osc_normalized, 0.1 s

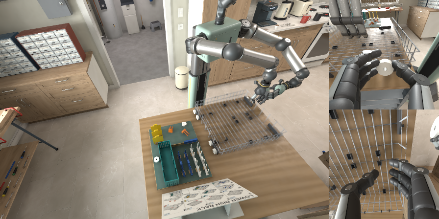R 550 30 162, 3 -1 -100, 26 96 0, 21, tips 0 -20 145, 23 19 146, 0 18 147, -23 19 147. L 511 170 133, -29 -91 -29, -94 33 -11, 24, tips 0 25 145, 23 -15 146, 0 -17 146, -23 -19 146. Base. Camera 965 -869 1014, -62 23 -75, 45 89 -10

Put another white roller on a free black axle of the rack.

[0.019, 0.092, -0.039, 0.003, 0.029, 0.024, 0.66, 0.000, 0.000, 0.000, 0.000, 0.000, 0.000, 0.000, 0.000, 0.000, 0.000, 0.000, 0.000, -0.024, 0.035, -0.036, -0.044, 0.064, 0.055, 0.85, 0.000, 0.010, 0.001, 0.000, -0.007, 0.000, 0.000, -0.006, 0.000, 0.000, 0.000, 0.000, 0.000, 0.000, 0.000]
